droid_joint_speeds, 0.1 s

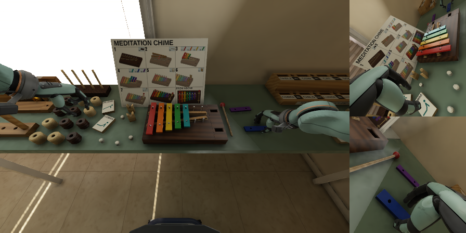R joints 54 96 -51 117 74 -53 66, 530 -366 803, 0 0 -100, 100 3 0, 36, tips 13 15 104, 18 64 105, 4 64 105. L joints 67 105 -41 120 122 -62 20, 491 301 950, 0 0 -100, -82 58 0, 17, tips 12 -19 105, 12 -60 106, 5 -37 62. Torso joints 132. Base. Head 0 34. Camera 226 0 1232, 64 0 -77, 0 -100 0

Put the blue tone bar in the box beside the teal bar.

[-0.05, -0.07, -0.02, -0.03, -0.12, 0.03, 0.04, 0.55, 0.000, 0.000, 0.000, 0.000, 0.000, 0.000, 0.000, 0.000, 0.000, 0.00, 0.01, 0.00, 0.00, 0.00, 0.01, -0.01, 0.79, 0.000, 0.000, 0.000, 0.000, 0.000, 0.000, 0.000, 0.000, 0.000, 0.000, 0.000, 0.000, 0.00, 0.00, 0.00]
